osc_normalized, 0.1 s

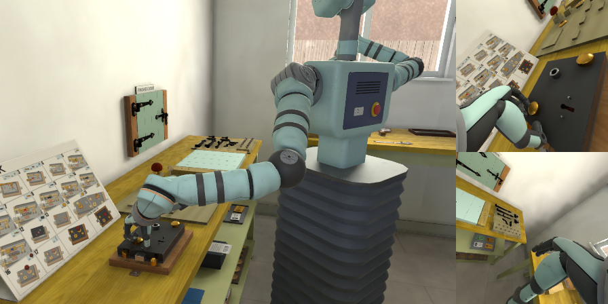R 364 -423 416, 0 0 -100, 100 0 0, 81, tips 13 -10 103, 18 89 104, 3 90 105. L 58 700 37, 4 1 -100, -96 -26 -4, 17, tips 13 -20 90, 14 -62 92, 5 -36 63. Base. Camera -631 953 478, 77 -59 -27, -60 -80 2

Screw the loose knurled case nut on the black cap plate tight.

[0.003, 0.001, -0.001, 0.000, 0.000, 0.000, -1.00, 0.000, 0.000, 0.000, 0.000, 0.000, 0.000, 0.000, 0.000, 0.000, 0.000, -0.028, 0.001, 0.000, 0.000, 0.000, 0.60, 0.000, 0.000, 0.000, 0.000, 0.000, 0.000, 0.000, 0.000, 0.000, 0.000, 0.000, 0.000]
